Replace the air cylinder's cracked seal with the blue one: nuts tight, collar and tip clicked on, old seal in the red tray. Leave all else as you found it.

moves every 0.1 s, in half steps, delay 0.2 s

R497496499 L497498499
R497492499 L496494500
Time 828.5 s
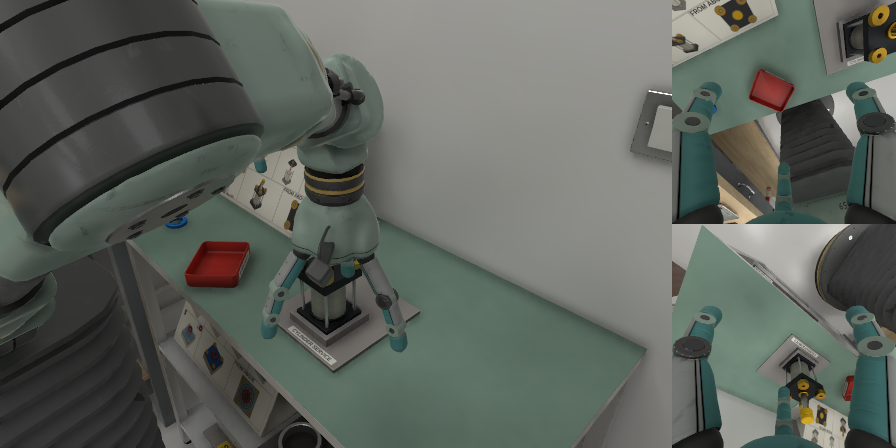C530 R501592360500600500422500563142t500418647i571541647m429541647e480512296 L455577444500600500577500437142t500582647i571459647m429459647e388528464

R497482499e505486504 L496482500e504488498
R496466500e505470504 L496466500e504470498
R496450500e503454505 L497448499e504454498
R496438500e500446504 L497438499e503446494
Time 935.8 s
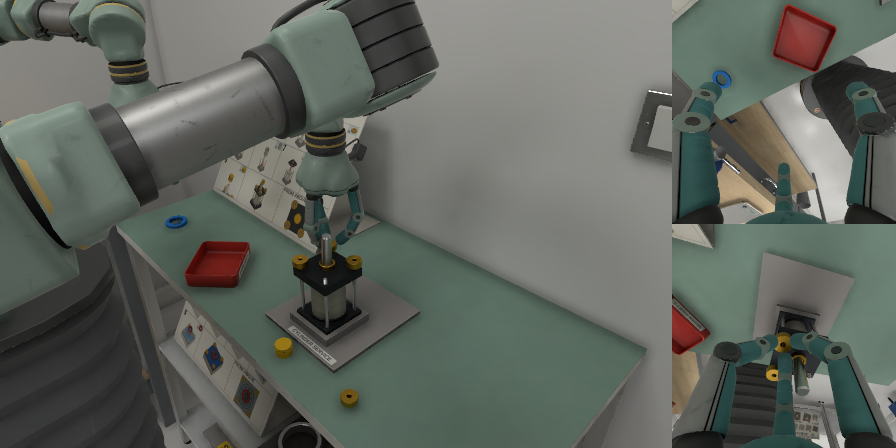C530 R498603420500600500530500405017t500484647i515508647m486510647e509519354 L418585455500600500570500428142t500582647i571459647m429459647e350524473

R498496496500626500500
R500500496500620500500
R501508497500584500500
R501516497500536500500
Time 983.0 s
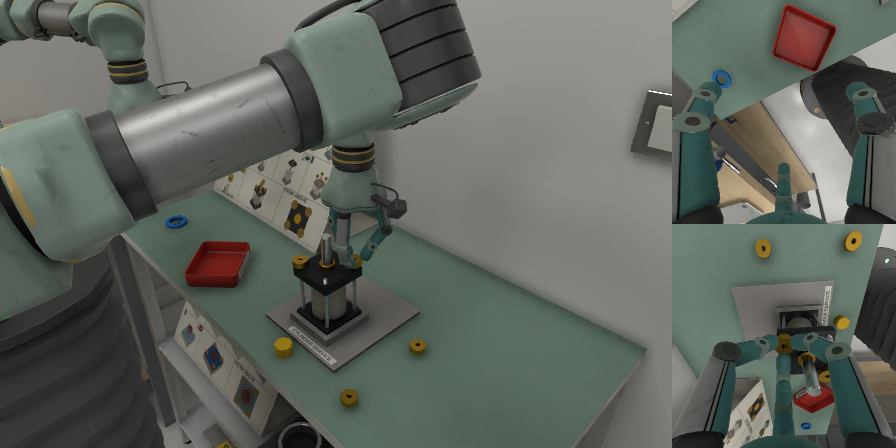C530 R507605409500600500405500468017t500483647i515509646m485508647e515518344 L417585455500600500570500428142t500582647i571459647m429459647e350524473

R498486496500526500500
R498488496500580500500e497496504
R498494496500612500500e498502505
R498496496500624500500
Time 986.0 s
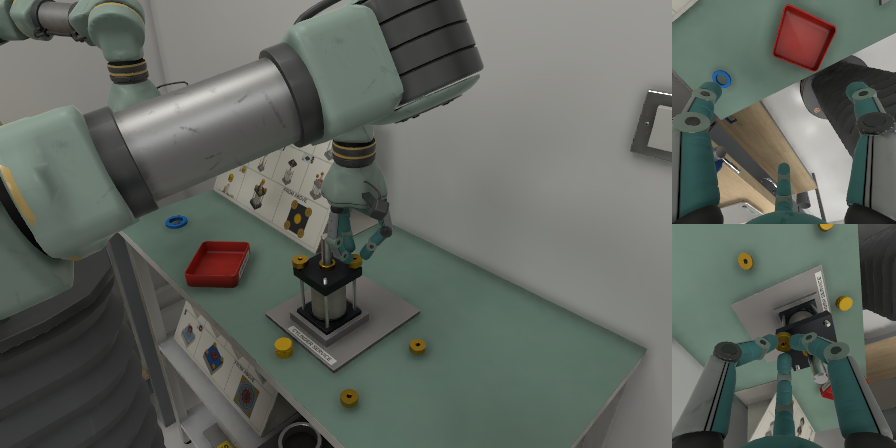C530 R507603409500600500407500536017t500484647i514508647m486509647e515517343 L418585455500600500570500428142t500582647i571459647m429459647e350524473

R499514498500470500500
R498508496500418500500
R498506496500386500500
R500506496500374500500m500501500
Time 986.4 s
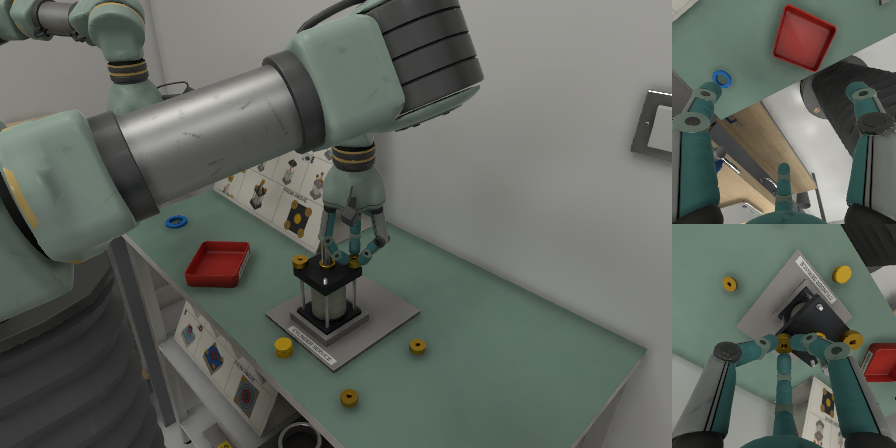C530 R507605409500600500413500548016t500484647i514509646m486508646e515519343 L417585455500600500570500428142t500582647i571459647m429459647e350524473

R501506497500370500500i501499500
R498504496500378500500
R498496496500414500500
R498488496500462500500i501499501m500501501
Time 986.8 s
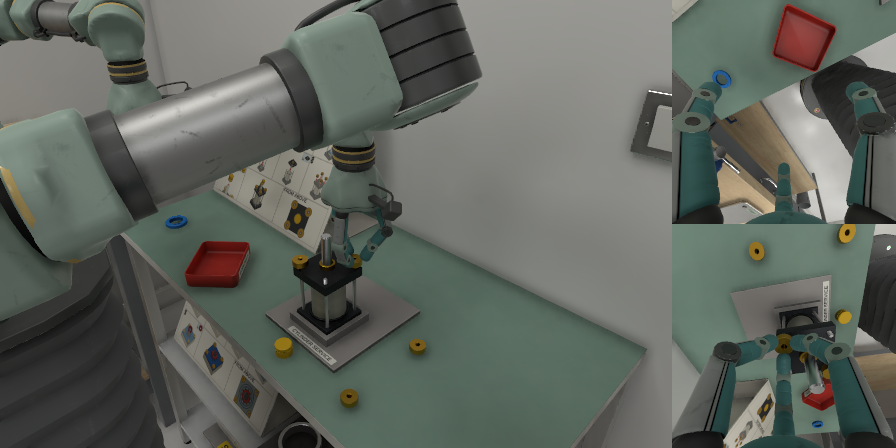C530 R507605409500600500403500476017t500484647i514509646m486508646e515518343 L418585455500600500570500428142t500582647i571459647m429459647e350524473

R498486496500526500500i501499501e496490505
R498488496500580500500
R498494496500612500500i499500500
R500496496500624500500
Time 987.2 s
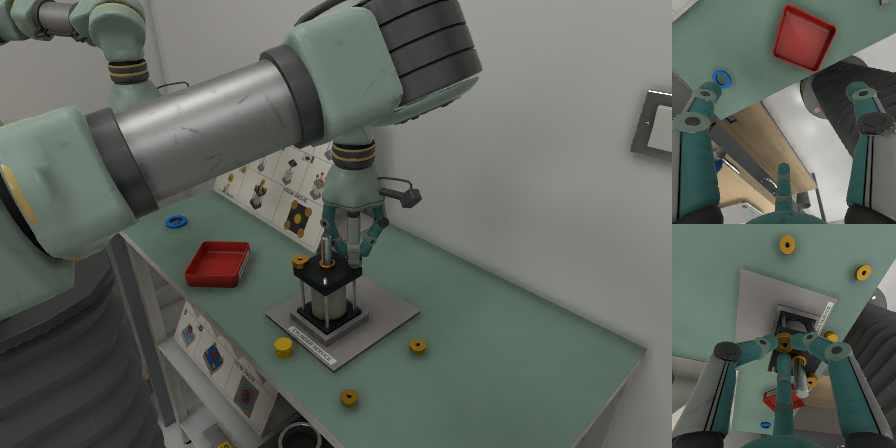C530 R507603409500600500407500463018t500484647i515508647m486509647e514516343 L418585455500600500570500428142t500582647i571459647m429459647e350524473

R501498497500626500500
R501500497500620500500
R499508498498584501500
R498516496500536500500
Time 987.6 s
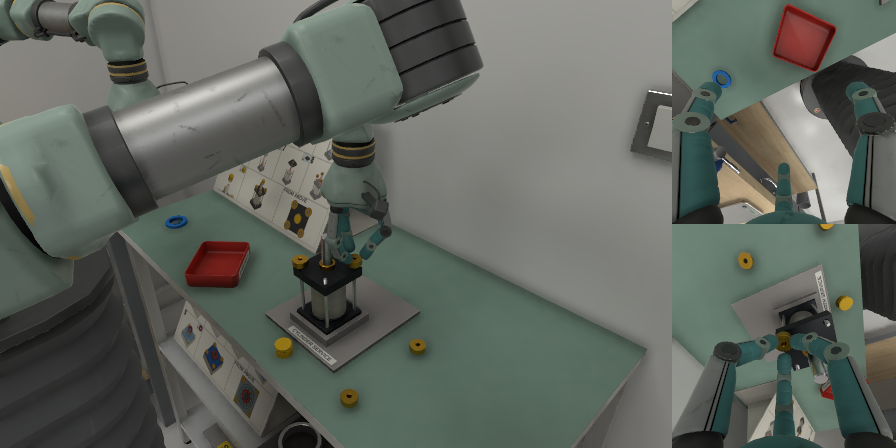C530 R507603409500600500407500536017t500484647i514508647m486509647e515517343 L418585455500600500570500428142t500582647i571459647m429459647e350524473

R498514496500470500500
R498508496500418500500
R498506496500384500500
R499506498500374500500
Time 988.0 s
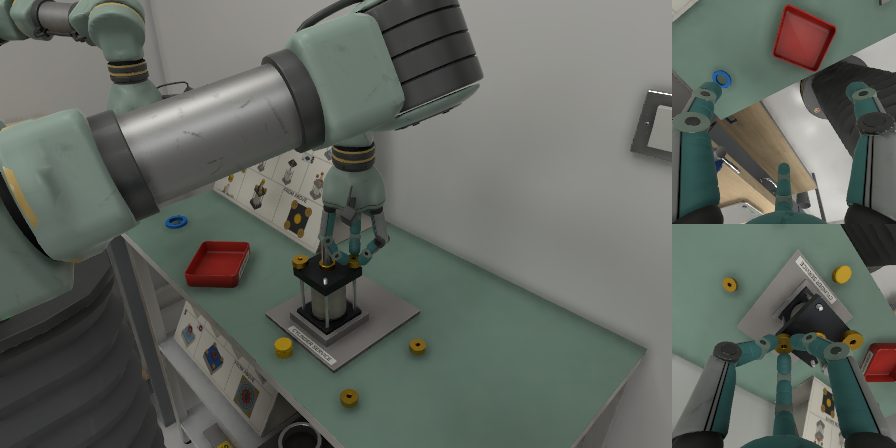C530 R507605409500600500413500549017t500484647i514508647m485508647e515518343 L417585455500600500570500428142t500582647i571459647m429459647e350524473

R501506497500370500500
R500504496500378500500m501501500
R498496496500414500500i500500499
R498488496500462500500i500499499e494488505
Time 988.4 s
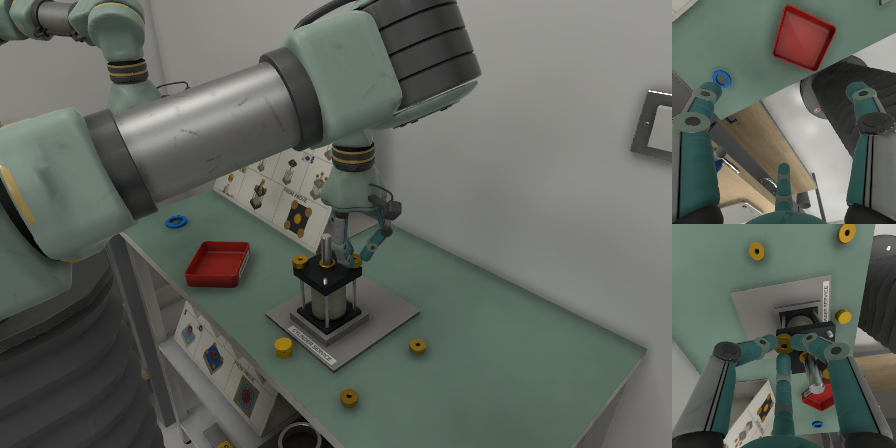C530 R507605409500600500403500476017t500483647i514509647m485508647e514518344 L418585455500600500570500428142t500582647i571459647m429459647e350524473

R498486496500528500500
R500488496500580500500i500499500
R498492496500612500500
R498496496500622500500
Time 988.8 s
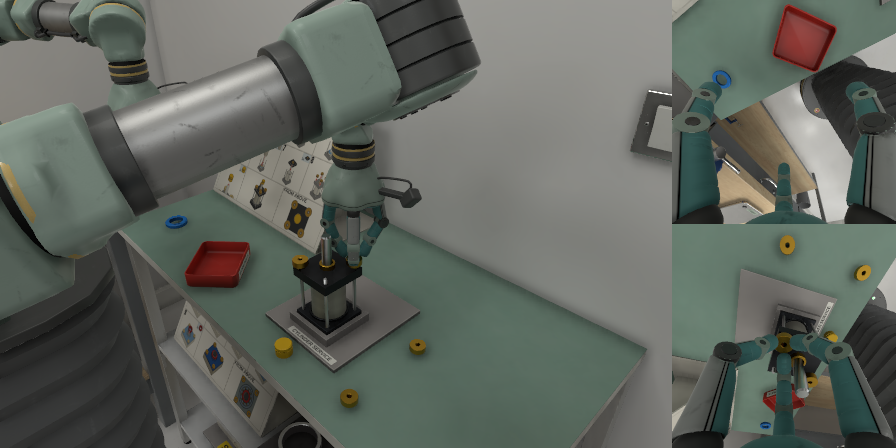C530 R507603409500600500407500463017t500484647i514508646m486509647e514516344 L418585455500600500570500428142t500582647i571459647m429459647e350524473

R499498498500626500500
R501500497500620500500
R501508497500584500500
R498516496500536500500
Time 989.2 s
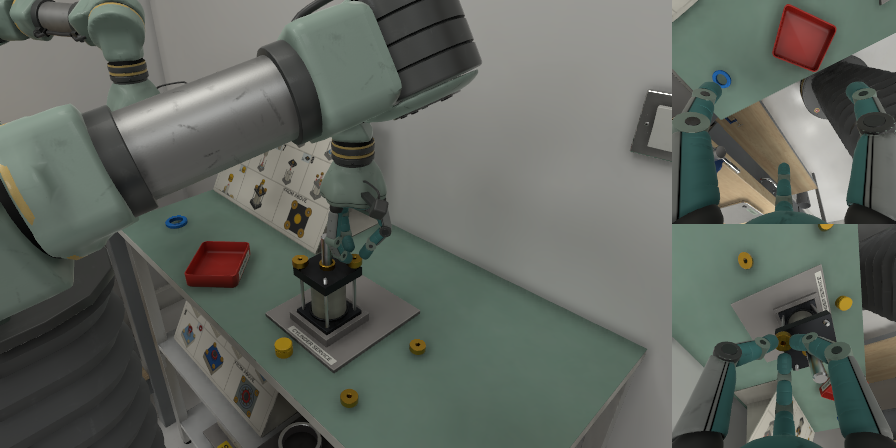C530 R507603409500600500407500536017t500484647i514508646m486509647e514517343 L418585455500600500570500428142t500582647i571459647m429459647e350524473

R498514496500470500500
R498508496500418500500m499500500
R498508496500386500500i500501501
R498506496500374500500
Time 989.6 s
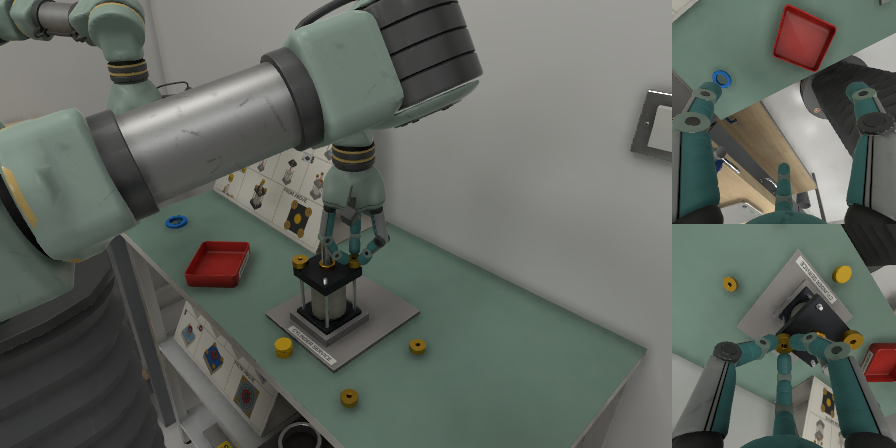C530 R507605409500600500412500548016t500484647i514508646m486508646e515518343 L417585455500600500570500428142t500582647i571459647m429459647e350524473

R499506498500370500500m500501501
R498504496500376500500i501500501
R498496496500414500500
R498488496500462500500m500502501
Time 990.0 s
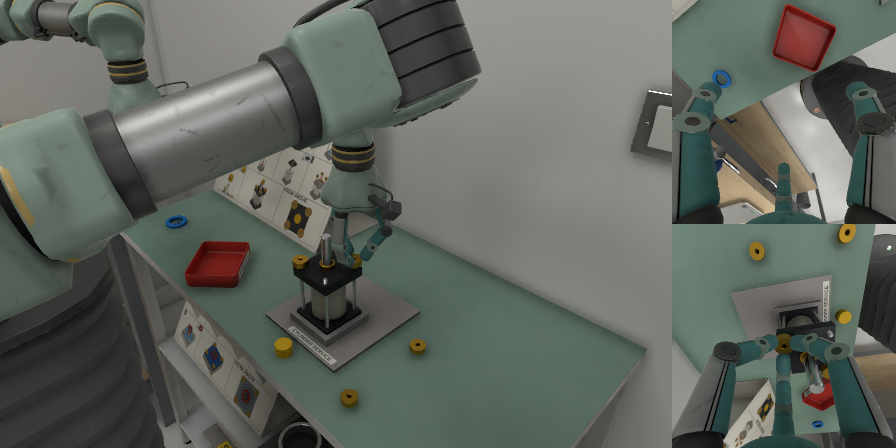C530 R507605409500600500403500476017t500483647i513509646m485507646e514518344 L418585455500600500570500428142t500582647i571459647m429459647e350524473

R500486496500528500500i502499501
R500490496500580500500i501499500m501500500e497494506
R500494496500612500500
R499496498500622500500i499500499
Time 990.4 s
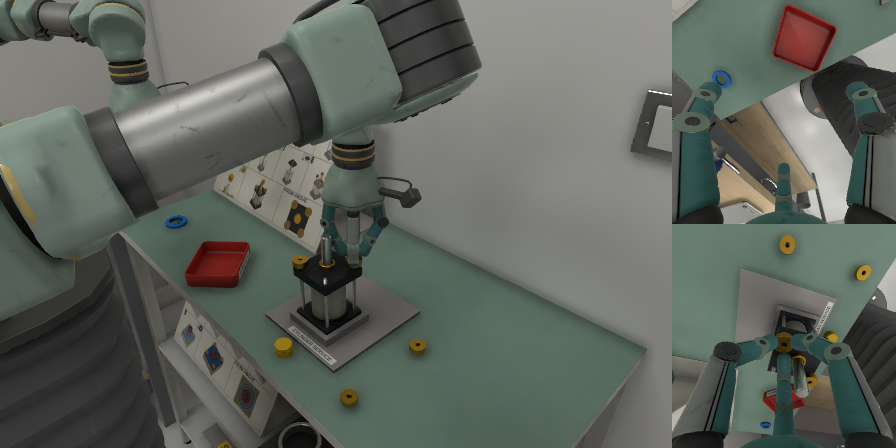C530 R507603409500600500407500463018t500484647i515508647m485509647e514516343 L418585455500600500570500428142t500582647i571459647m429459647e350524473

R499496498500626500500
R499500498500620500500
R499508498500584500500
R498516496500536500500
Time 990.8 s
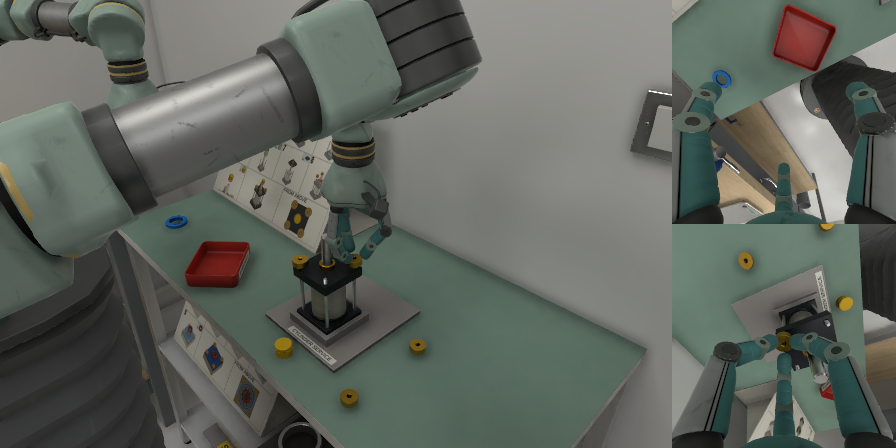C530 R507603409500600500407500536017t500484647i514508646m486509647e514516343 L418585455500600500570500428142t500582647i571459647m429459647e350524473

R498514496500470500500
R498508496500418500500
R500508496500386500500
R500506496498374501500i501500501
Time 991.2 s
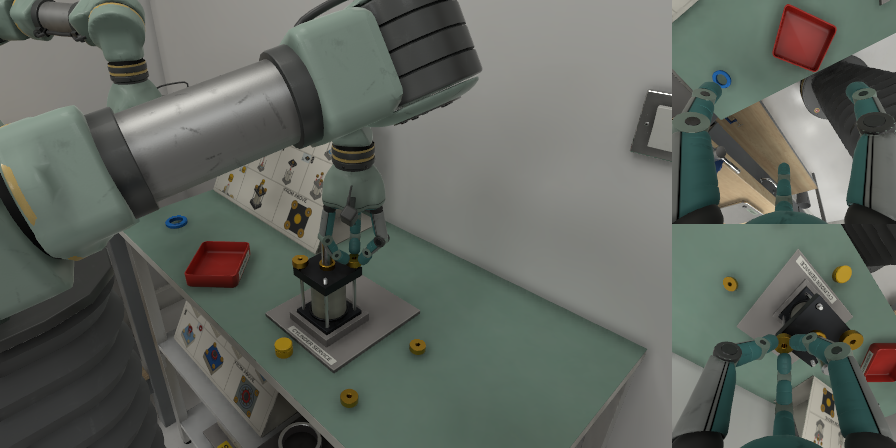C530 R507604409500600500412500548016t500484647i514508646m486508647e514518344 L417585455500600500570500428142t500582647i571459647m429459647e350524473

R500506496498370501500m500501500
R500504496500378500500
R498496496500414500500
R498488496500462500500
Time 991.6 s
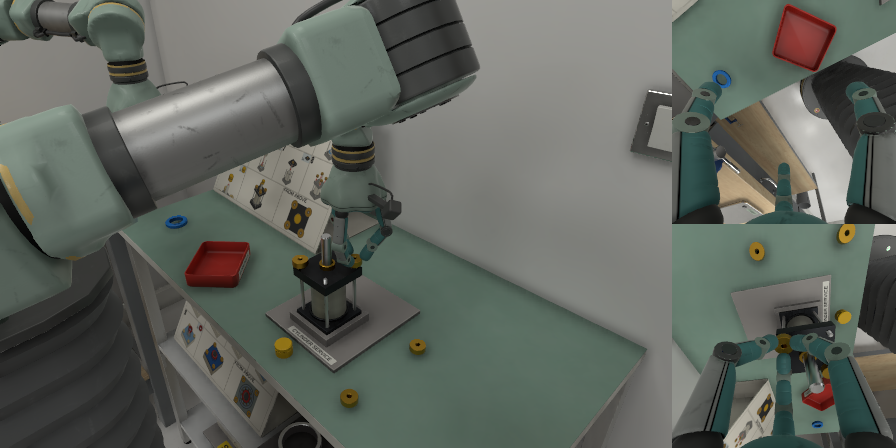C530 R507605409500600500403500476017t500484646i514509646m486508646e514517344 L418585455500600500570500428142t500582647i571459647m429459647e350524473

R498486496500526500500
R499490498500580500500
R500494496500612500500e499502503
R500496496500624500500
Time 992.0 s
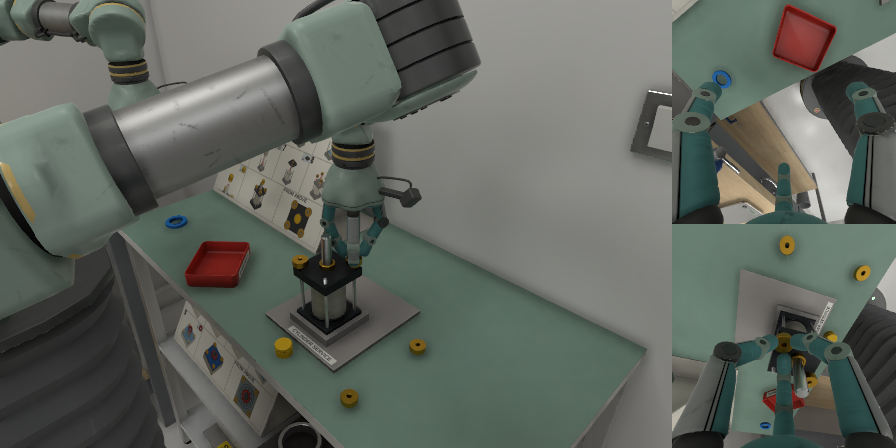C530 R507603409500600500407500463017t500484647i515509647m486509647e514516343 L418585455500600500570500428142t500582647i571459647m429459647e350524473

R500496496500626500500
R499496498500620500500
R499498498500584500500
hold
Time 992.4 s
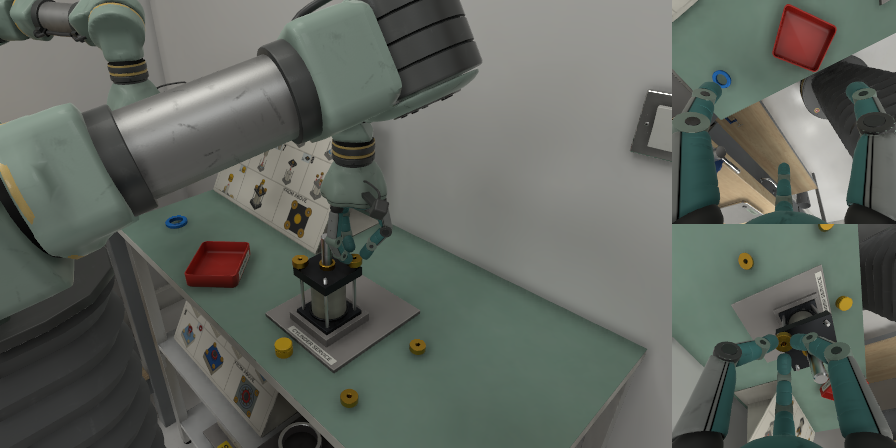C530 R507603409500600500407500536017t500484647i515508647m486509647e514517343 L418585455500600500570500428142t500582647i571459647m429459647e350524473

hold
R498498496500502500500
hold
hold
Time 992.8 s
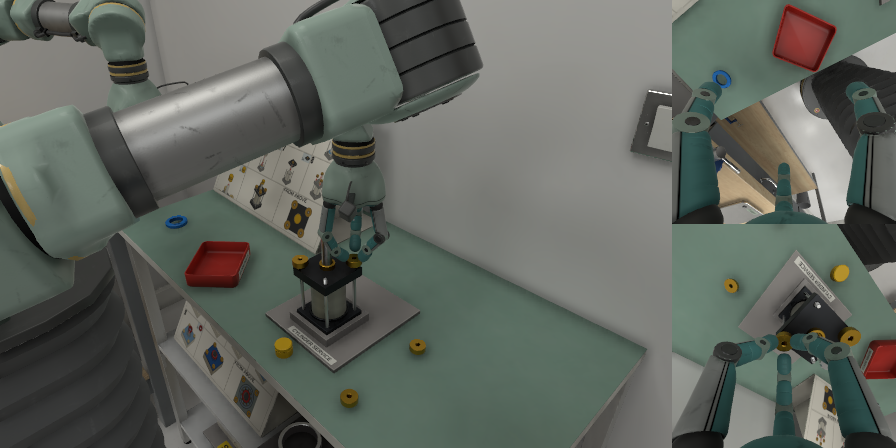C530 R507603409500600500420500560017t500484647i515508647m486509647e514517343 L418585455500600500570500429142t500582647i571459647m429459647e350524473

R499508498
R499516498500492500500
R499516498500456500500
R500508496500416500500
R500506496500386500500
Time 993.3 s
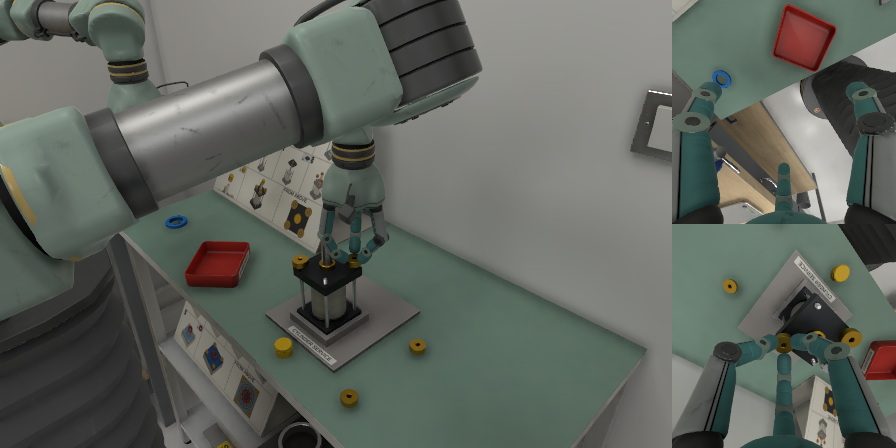C530 R507605409500600500418500557017t500484646i515509647m486509646e514518344 L418585455500600500570500428142t500582647i571459647m429459647e350524473

R500506496500376500500
R499506498500372500500
R500506496500380500500i500499499e496498509
R500506496500414500500
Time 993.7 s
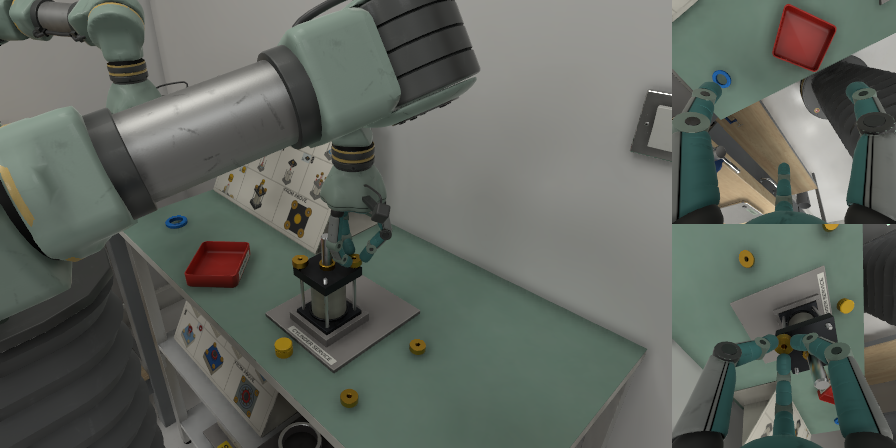C530 R507605409500600500400500495017t500484646i514509647m485508646e514518344 L417585455500600500570500428142t500582647i571459647m429459647e350524473

hold
hold
Rt500499500
Ri499498500
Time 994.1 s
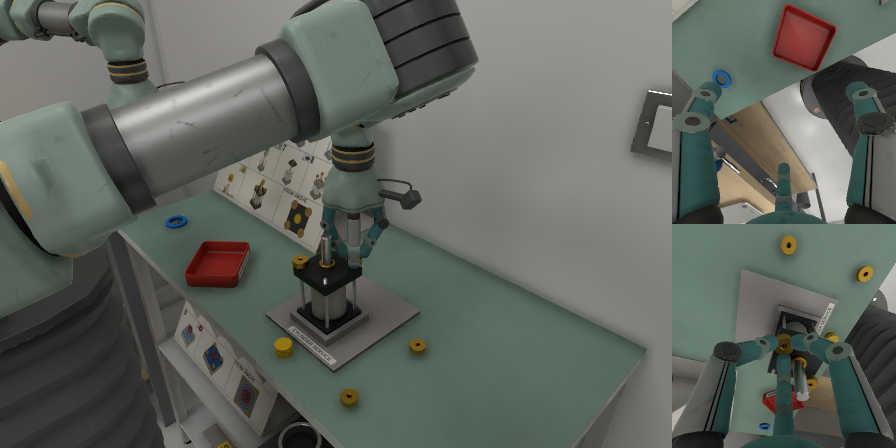C530 R507605409500600500413501450017t500484646i515509646m485508646e514516344 L417585455500600500570500428142t500582647i571459647m429459647e350524473

R498504496t500494501i504501501m496503501
R498494496t500491501i507503501m493505501
R500486496498506501500t500491500i508503500m492505500
R500482496500544500500t500496500i505503500m496503500
R500486496500586500500t500501500i501501500m499500500
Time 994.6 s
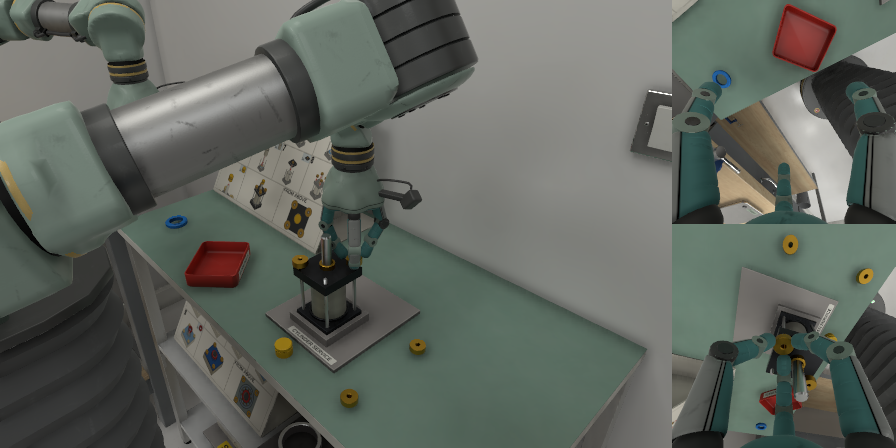C530 R507605409500600500413500450029t500477647i519510647m481511647e514516344 L418585455500600500570500428142t500582647i571459647m429459647e350524473

R498494496500616500500t500502500m501499500
R499496498500628500500i499500500
R499498498500630500500i499500500
R499500498500624500500
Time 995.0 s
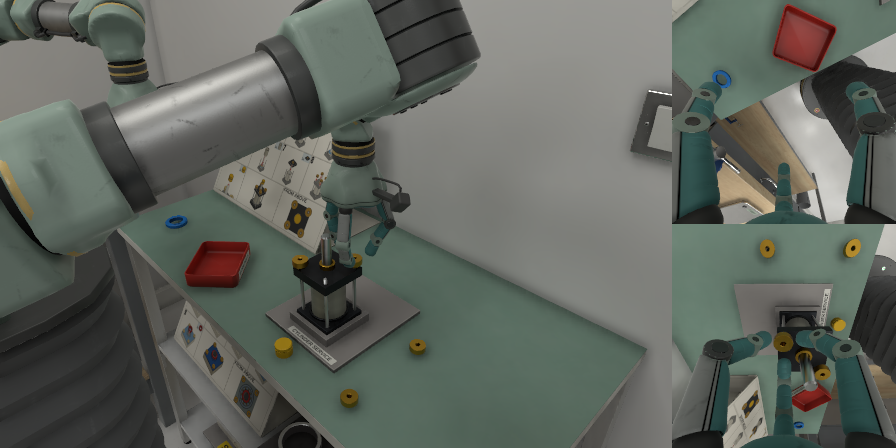C530 R507603409500600500400500499033t500476647i521512647m479512647e514516344 L417585455500600500570500428142t500582647i571459647m429459647e350524473

R498514496500586500500
R498528496500544500500
R500526496
hold
